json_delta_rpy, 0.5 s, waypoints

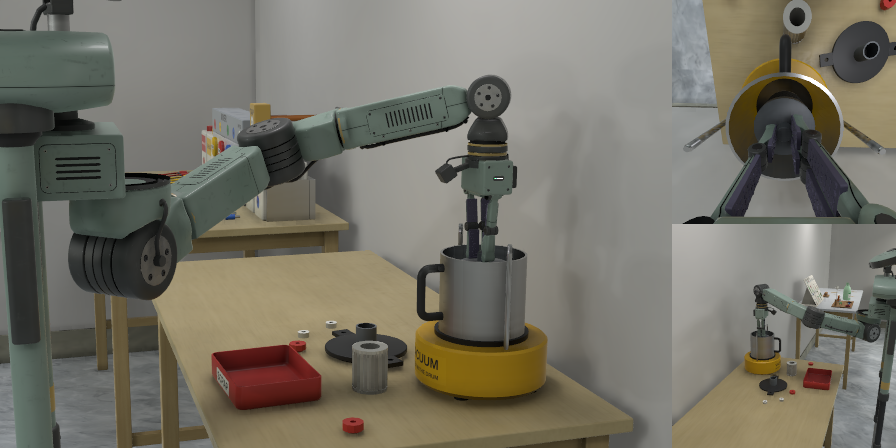R 805 100 227, 0 -1 -100, -3 100 -1, 18. Base. Camera 153 -1314 557, 27 95 -19, 96 -27 0

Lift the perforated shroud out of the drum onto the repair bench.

{"arm": {"position": {"x": -11.9, "y": -7.9, "z": 142.0}, "rotation": {"roll": 0.4, "pitch": -0.1, "yaw": -0.1}, "grip": 0.00}, "base": {"forward": -0.1, "left": 0.0, "turn_left": 0.0}}
